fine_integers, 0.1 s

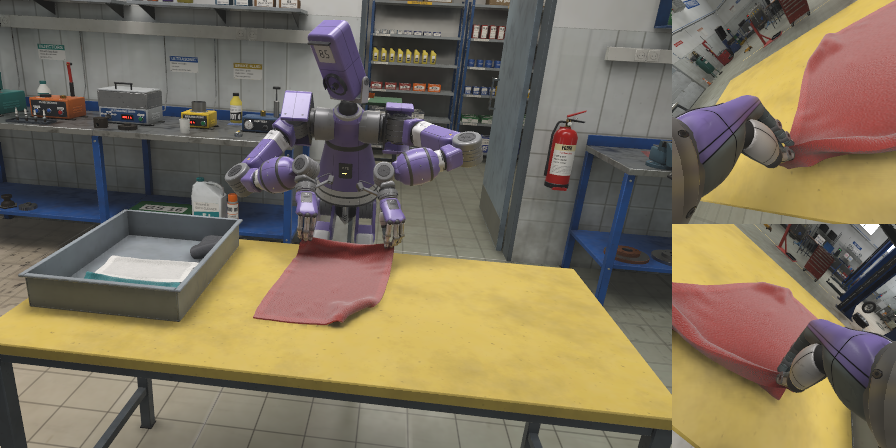R 513 -69 875, 4 1 -100, 98 17 4, 0, tips 12 38 124, 17 53 125, 3 52 126, -12 47 122. L 487 175 864, 5 2 -100, -92 -38 -5, 0, tips 16 -37 125, 23 -52 126, 5 -51 126, -13 -47 122. Base. Camera 2012 128 1453, -94 -7 -33, -10 99 5
51326,-6879,87485,20076,23825,450,0,1228,3805,12370,1673,5269,12480,342,5240,12552,-1250,4750,12166,48690,17491,86366,-25754,17248,-474,0,1616,-3661,12450,2258,-5217,12624,462,-5075,12551,-1273,-4722,12166,0,0,0

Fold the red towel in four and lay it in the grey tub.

51394,-7155,88385,20383,23558,444,0,1843,6518,11135,1943,3748,11872,497,4275,12048,-1250,4742,12166,49170,17315,87466,-25377,17810,-488,0,1856,-6628,11135,1880,-3224,11721,498,-4222,12118,-1270,-4750,12180,0,-1,0
